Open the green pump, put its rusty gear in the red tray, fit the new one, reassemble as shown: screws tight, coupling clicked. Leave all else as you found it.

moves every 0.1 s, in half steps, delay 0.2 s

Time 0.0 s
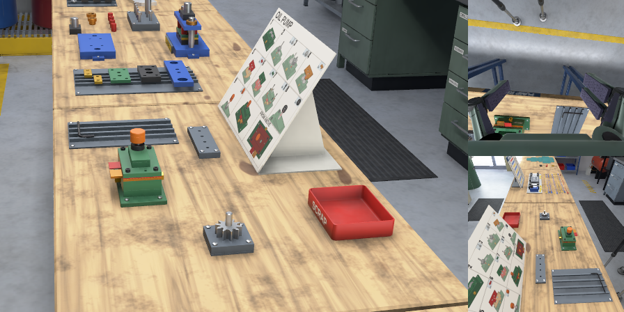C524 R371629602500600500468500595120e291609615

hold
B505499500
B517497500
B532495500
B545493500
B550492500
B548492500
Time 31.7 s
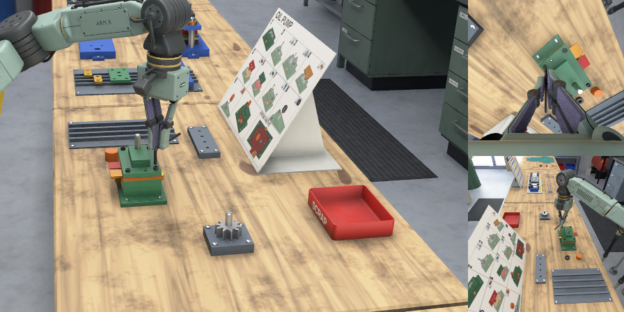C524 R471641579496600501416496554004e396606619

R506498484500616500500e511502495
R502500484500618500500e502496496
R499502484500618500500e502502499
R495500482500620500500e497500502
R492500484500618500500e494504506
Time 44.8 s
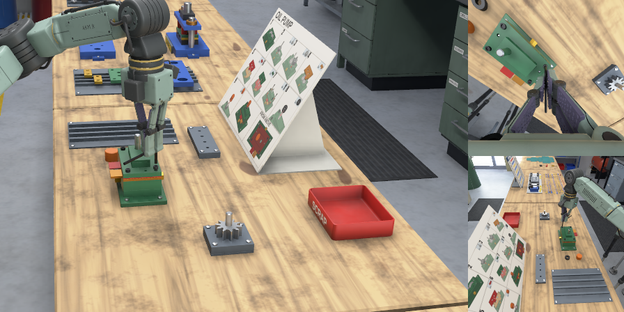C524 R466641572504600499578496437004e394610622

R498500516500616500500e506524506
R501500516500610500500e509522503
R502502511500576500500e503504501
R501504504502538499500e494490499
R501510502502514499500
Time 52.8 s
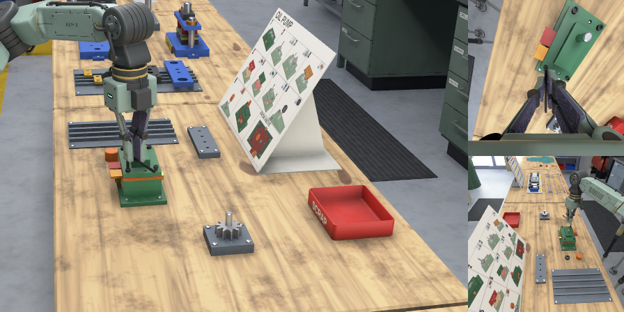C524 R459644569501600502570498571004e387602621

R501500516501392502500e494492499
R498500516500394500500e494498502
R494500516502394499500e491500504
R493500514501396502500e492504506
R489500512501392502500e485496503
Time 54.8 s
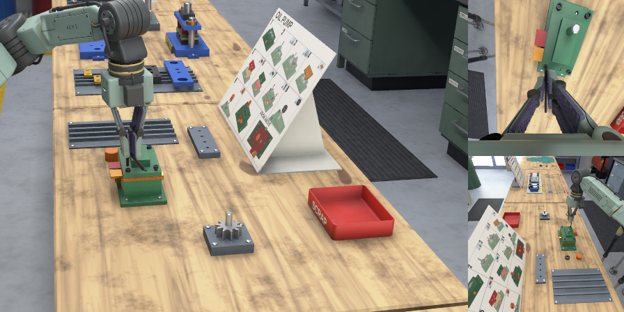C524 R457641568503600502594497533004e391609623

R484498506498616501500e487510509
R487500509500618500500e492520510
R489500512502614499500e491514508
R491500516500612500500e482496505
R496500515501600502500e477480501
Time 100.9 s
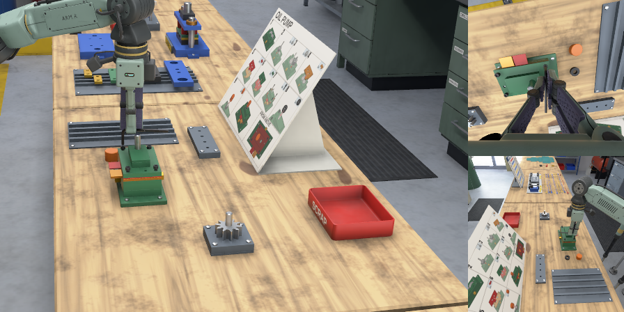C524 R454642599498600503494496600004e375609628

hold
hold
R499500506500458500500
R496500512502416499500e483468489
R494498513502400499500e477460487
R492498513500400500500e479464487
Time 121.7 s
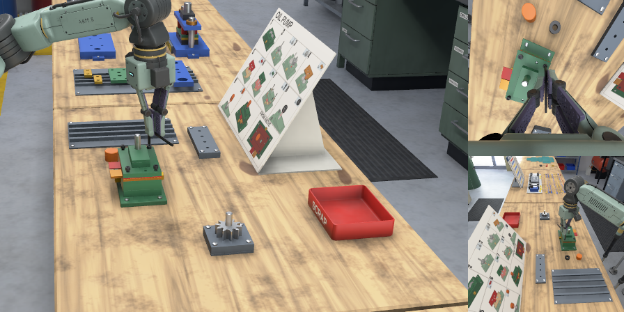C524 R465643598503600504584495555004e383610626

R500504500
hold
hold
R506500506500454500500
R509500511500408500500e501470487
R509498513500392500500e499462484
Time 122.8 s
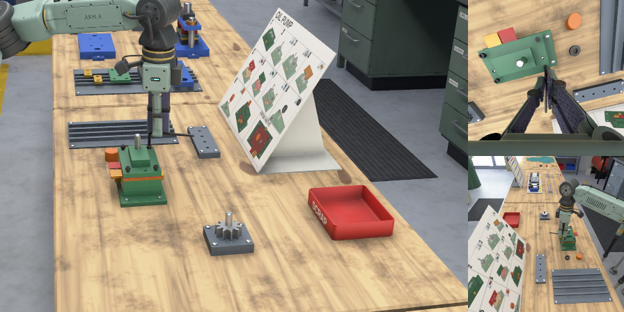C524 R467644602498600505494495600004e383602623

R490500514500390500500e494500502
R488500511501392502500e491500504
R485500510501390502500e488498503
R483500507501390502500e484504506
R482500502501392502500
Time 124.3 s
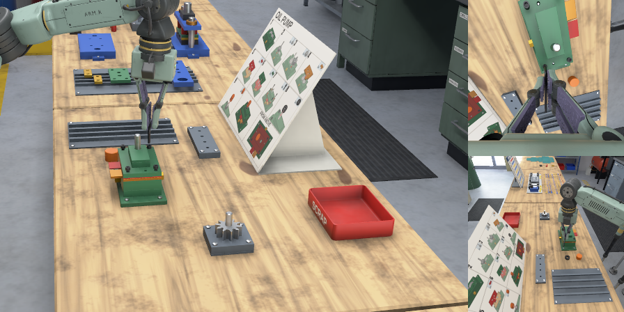C524 R463642606494600499402494516004e382606625

R511500488500618500500e509498496
R509500484500616500500e506500498
R506502484500616500500e499496498
R502500482500618500500e497504502
R498498482499618498500e492506506
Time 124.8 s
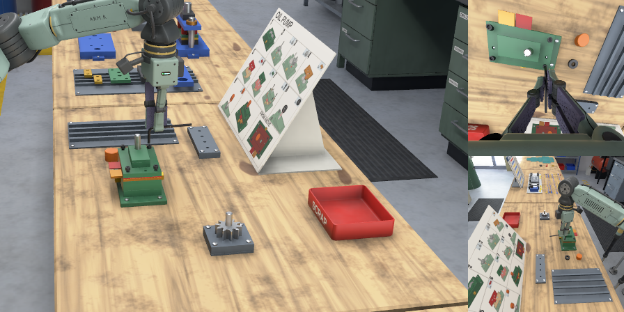C524 R467642603497600505482495598004e386608625

R493500483500618500500e487504506
R490500485500612500500e488510508
R491502489500592500500e484500506
R492504496498564501500e485494503
R496510498498532501500
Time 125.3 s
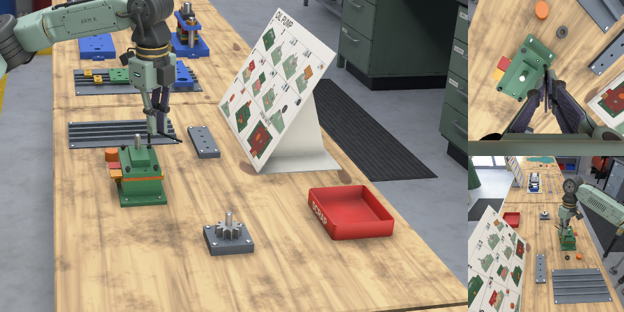C524 R466642598503600505570494571004e384610626

R500516500500510500500
hold
hold
R506500506500454500500
R509500511500408500500e500468486
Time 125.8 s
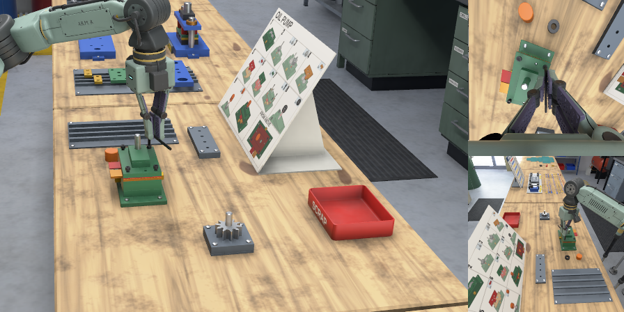C524 R465644598504600504584495554004e382610627

R509498513500392500500e498460482
R507498514502392499500e499464484
R504498517503394501500e499466484
R501498516501392502500e502484492
R497498517500390500500e501496497
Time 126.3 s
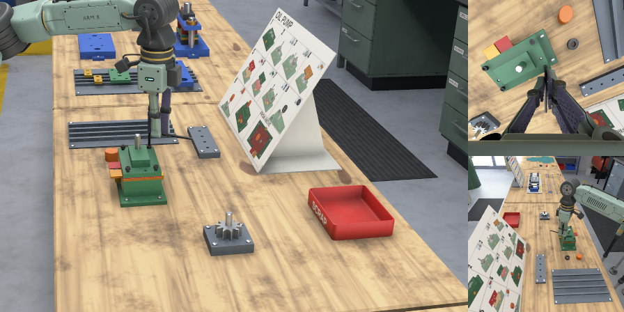C524 R467644601499600505514495599004e383603623

R494498516500392500500
R490498514503390501500e494498502
R488498511501390502500e492498503
R485500510500392500500e488500503
R484500506500392500500e486502504
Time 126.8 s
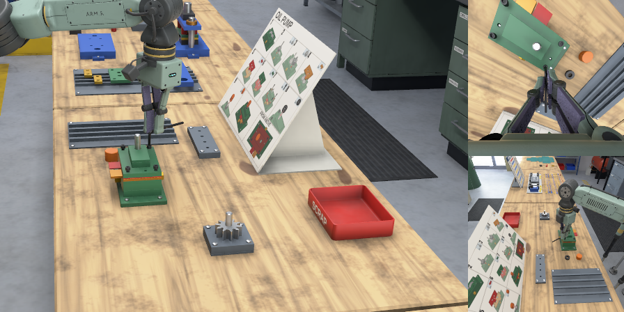C524 R466644605495600502421495562004e382601622

R484500501501392502500e486506507
R483500499499390503500e483502507
R483500497498392501500e480504506
R487498494499408503500e484504506
R498490497499486503500
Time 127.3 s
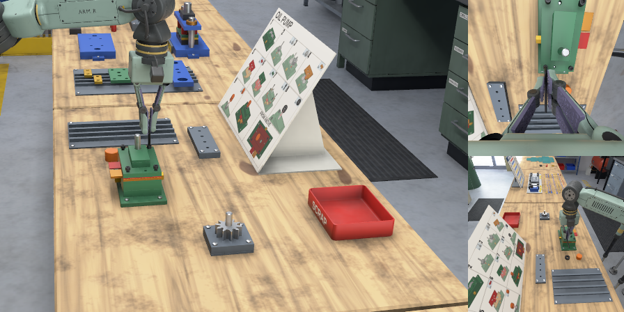C524 R461644606496600497407495464004e377601624

R509484503500570500500
R517490503500610500500e529518500
R518498502500618500500e529514497
R518500498500618500500e529520500
R517500493500616500500e528526503
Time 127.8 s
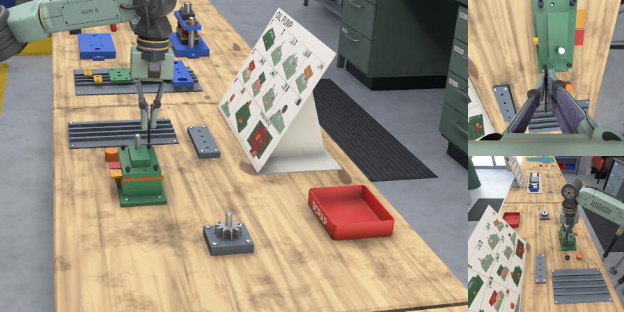C524 R462641606494600498400494495004e380605625

R515500490500618500500e517504496
R511502488500618500500e511498495
R507500486502616499500e510510501
R506500484500618500500e500500500
R502500482500616500500e496498501
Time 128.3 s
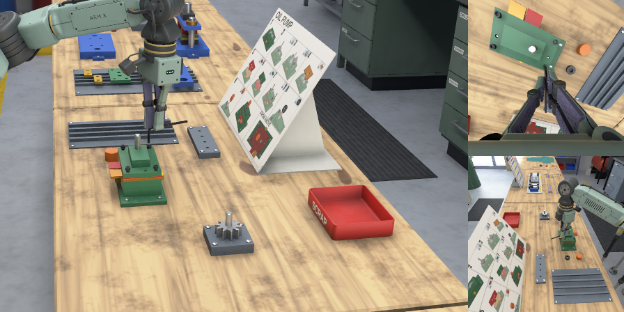C524 R467642604496600504461495592004e386609625

R498498482499618498500e493506504
R494500484499618498500e487504506
R491500487500614500500e488508508
R491500489500588500500e494516509
R493504493500564500500e492508506
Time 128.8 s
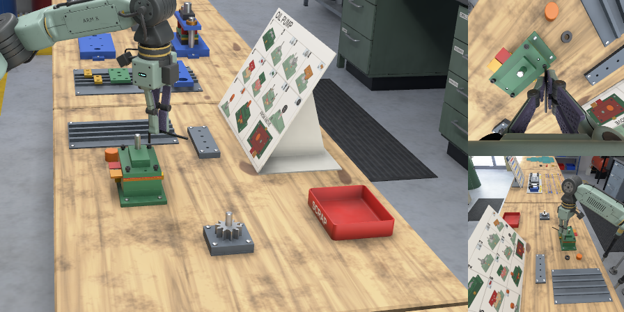C524 R466642600502600505556494583004e385609625

R496512498500534500500e488494501
R499514498e487488499
R500510500
hold
hold
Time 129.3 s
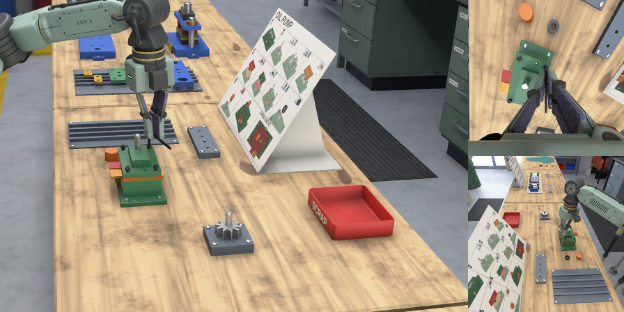C524 R465644598504600504584494554004e382609626

R506500506498454501500
R511500509498408501500e504468485
R510500515500392500500e502458482
R507498514502390499500e498462482
R504498517502390499500e500472486
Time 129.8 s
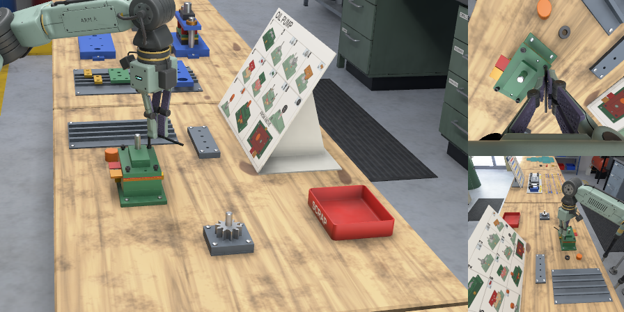C524 R467644600501600504544496590004e382604624

R501498516503394501500e507496496
R497498517501390502500e502494496
R494500516500390500500e497496499
R490498514502392499500e494500502
R489500512501394502500e491496501
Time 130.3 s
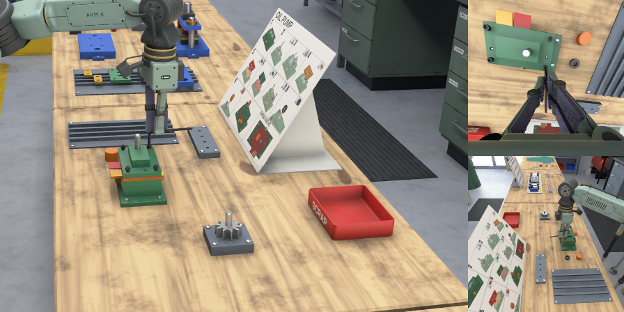C524 R467644604497600503453496588004e383601622

R485500510501392502500e489502505
R483500507501390502500
R482500502500392500500e482502505
R483500499500392500500e479498504
R485500496501392502500e483504507
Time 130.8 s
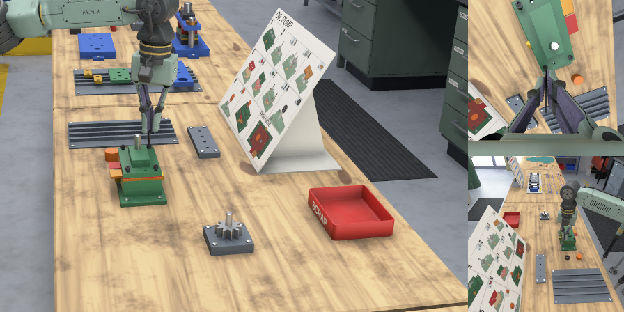C524 R463644606495600499400495505004e379601623

R487498494499404503500e485500503
R499490498498484501500
R509484503498572501500
R517488503500610500500e533520502
R518498502500618500500e529514500
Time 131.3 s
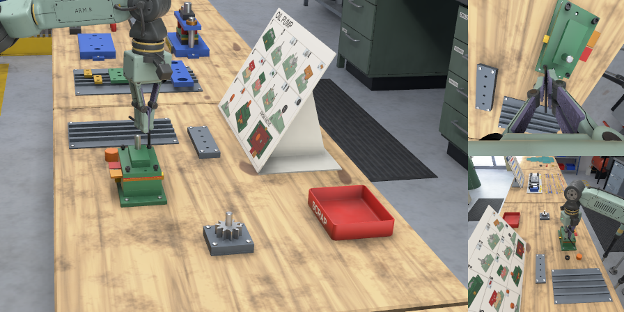C524 R461642606496600496412495453004e376602624

R518502498501616502500e529518500
R517502493500618500500e527526501
R515500490500618500500e524522501
R511498488500616500500e509500496
R507500486500616500500e506500498
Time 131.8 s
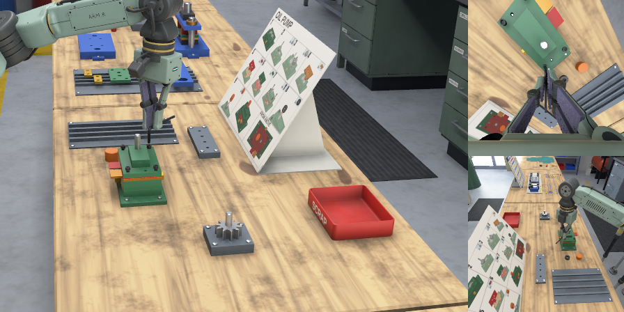C524 R466641605495600502426495567004e386609625

R505500482499616498500e504508502
R502500482499618498500e494500502
R498500482500618500500e495504503
R493500483500616500500e489502505
R493502486500616500500e487502506
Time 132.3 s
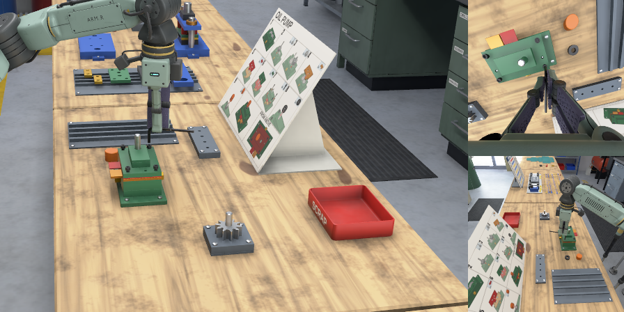C524 R467641601500600505526495597004e386609625

R491500489500592500500e490510507
R493502493500560500500e496516508
R496510498498532501500e496510505
R500516500e491496501
R500512500500502500500
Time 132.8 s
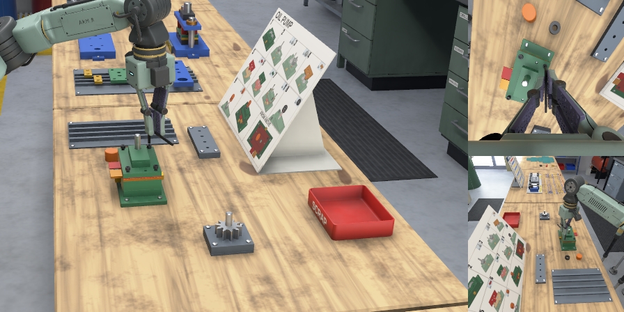C524 R465642598504600504583495556004e384611626

hold
hold
R506500506500454500500
R509498511500406500500e501470487
R510498515500390500500e499462484
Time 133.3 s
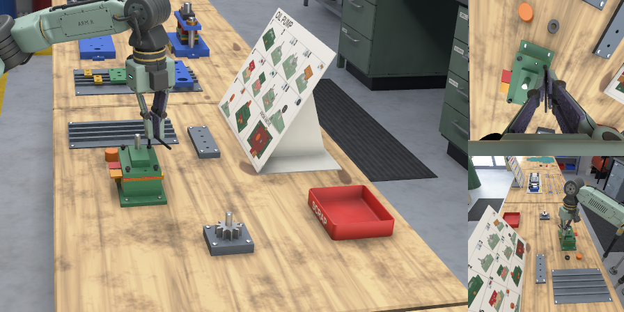C524 R465644598503600504582495557004e383610627

R507498514502392499500e499464484
R504498517503390501500e497466485
R499498517501392502500e497474488
R497498517500390500500e501496497
R494498516502390499500e496494498
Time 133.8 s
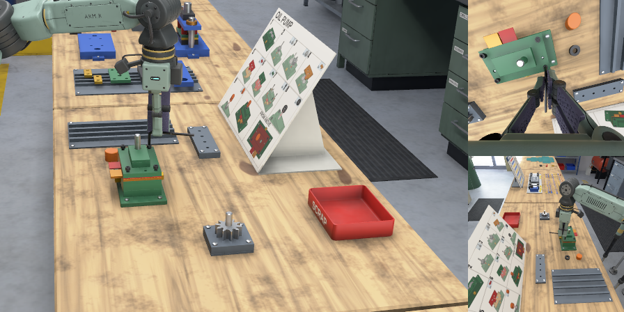C524 R467644603498600504483496598004e383601622

R490498514501392502500e494494499
R489498512501392502500e492500503
R487500509501392502500e487498502
R484500506500390500500e484502506
R482500502500394500500e480502506
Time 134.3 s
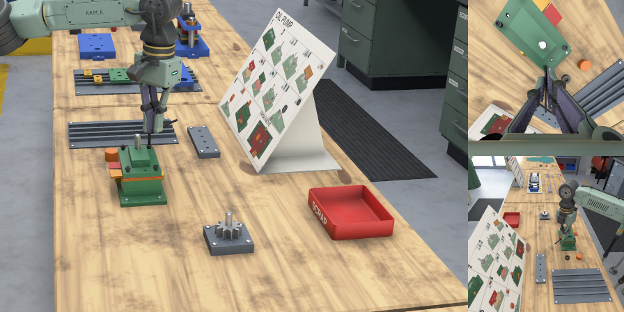C524 R465643606495600501411495544004e381601623

R483500499501392502500e481504508
R484500494499394503500
R487498494499408503500e484504506
R499490498498486501500e507524510
R509484503500568500500e526528507
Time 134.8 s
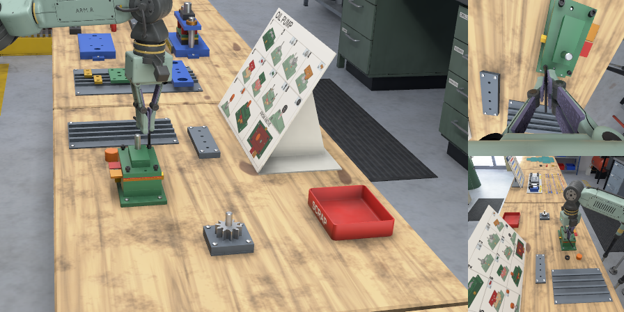C524 R460643606497600496419495442004e375601624

R515490504500608500500e532518501
R518498502500618500500e531518499
R518500498500618500500e532522501
R517500493500620500500e530526502
R515500490500616500500e518502495
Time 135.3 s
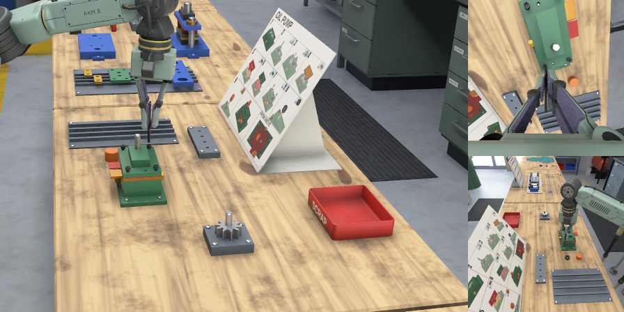C524 R464641606495600500404495528004e383607625

R513502487500616500500e509498496
R509500484502616499500e507508500
R506500484502614499500e499498498
R501500483500618500500e497502502
R498498482498616501500e493504504
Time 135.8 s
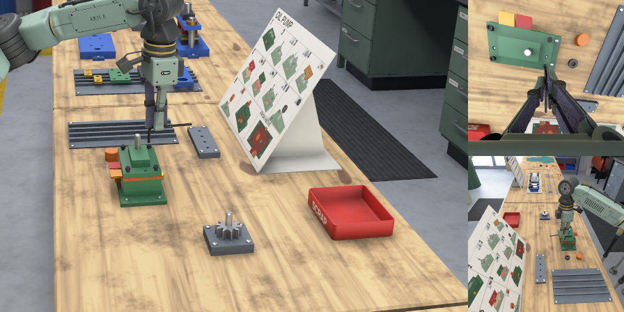C524 R467641603497600505472495596004e386609625

R493500483498618501500e489502505
R491500487500612500500e491514508
R491500489500592500500e491514508
R494504494500562500500e484492501
R496510498500532500500e486488500
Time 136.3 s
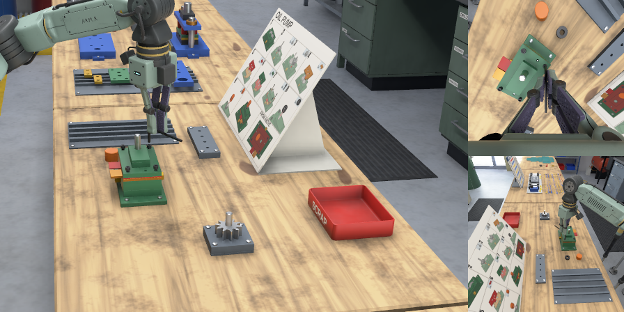C524 R465641599503600504575495566004e384611626

R499516498e492500503
R500512500
hold
hold
R506500506500454500500
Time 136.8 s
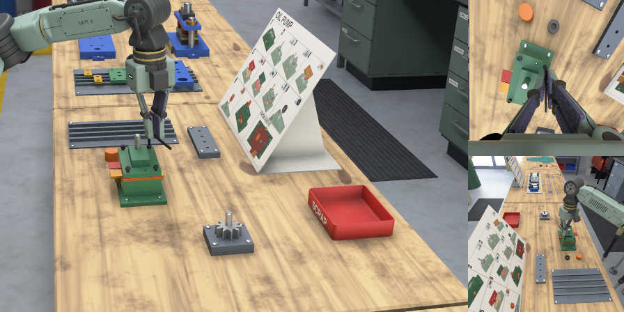C524 R465644598503600504584495554004e382609626

R509498511500408500500e503470486
R510498515500390500500e501462483
R507498514500390500500e498462482
R504498517500390500500e497466485
R499498517503394501500e504492495
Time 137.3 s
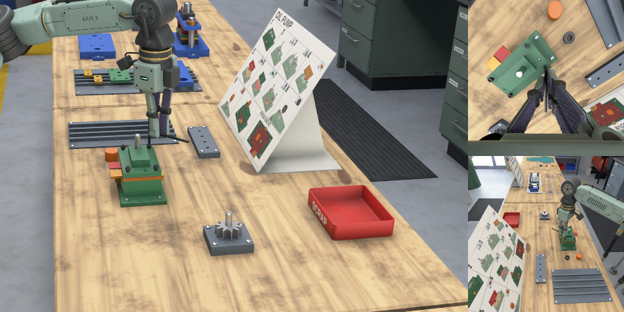C524 R467643601500600504523496597004e383603623

R497498517503392501500
R494500516501392502500
R490500514500390500500e494500502
R486500512500390500500
R484500508501390502500e487504506
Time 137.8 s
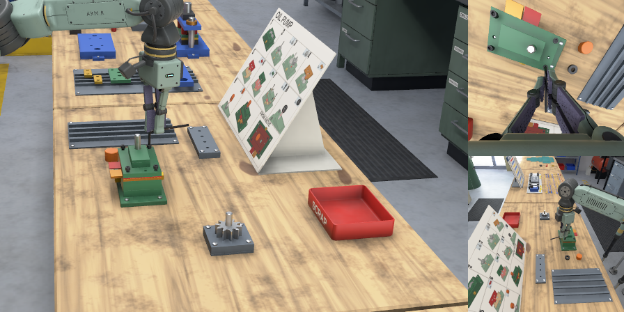C524 R466643605496600502429496570004e382601622

R484500506501390502500e486498504
R484500501501392502500e483500504
R483500499500390500500e482500505
R485500496498392501500e482510509
R487498494498408501500e486506507
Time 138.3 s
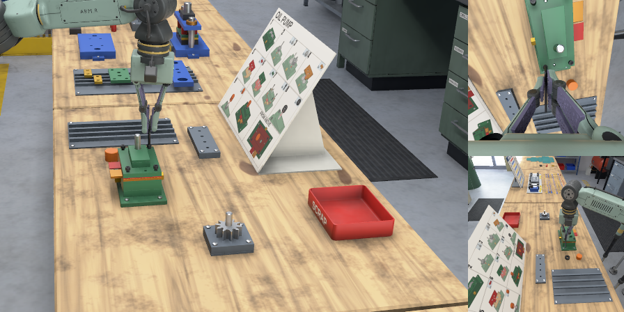C524 R461643606496600498404496474004e377601624

R499490498498486501500e504508502
R509484503500570500500e526518502
R517490503501608502500e533516499
R518498502501616502500e533518499
R518500498500618500500e530524502
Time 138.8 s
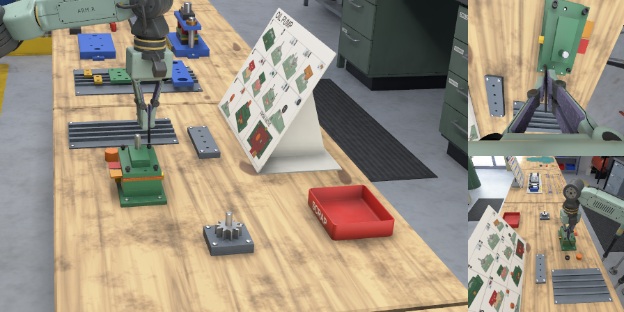C524 R462641606495600498402495483004e379604625

R517500493500616500500e526526502
R515500490500618500500e521512498
R513502487500618500500e509498496
R509500484500618500500e506502498
R504500485500616500500e499498498
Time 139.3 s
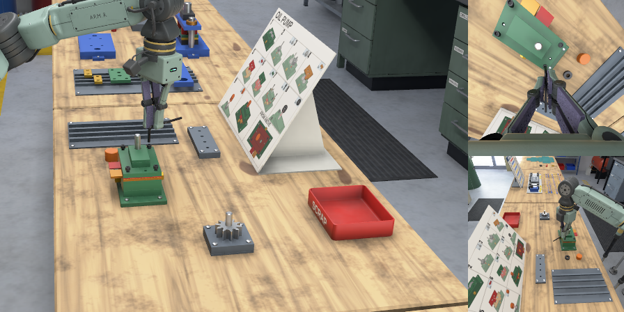C524 R466641605495600503433495574004e386608625

R501500483500616500500e494500502
R498498482499618498500e497514507
R493500483499618498500e490506507
R491502487500610500500e487504506
R491500489500590500500e493512507
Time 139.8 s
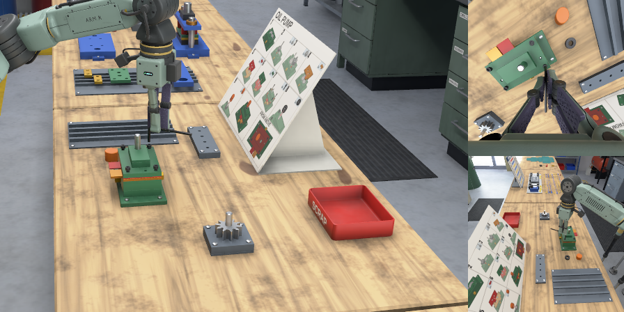C524 R466641600501600505547495588004e385609625

R493504493500562500500e491502504
R496510498500532500500e488492501
R499514498e490490499
R500512500498502501500e494494499
Re497498499
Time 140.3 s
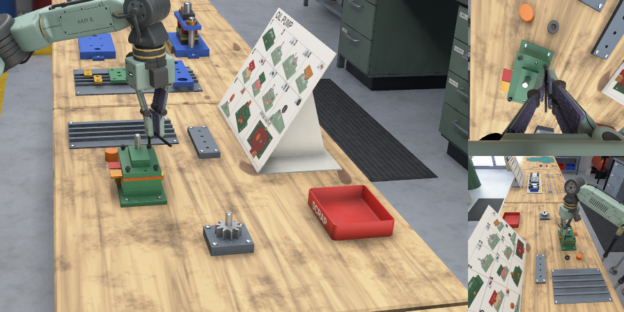C524 R465643598504600504584495554004e382609626

R500502500500500500500
hold
R501502502500492500500
R506500506498452501500
R509498511498412501500e504472488
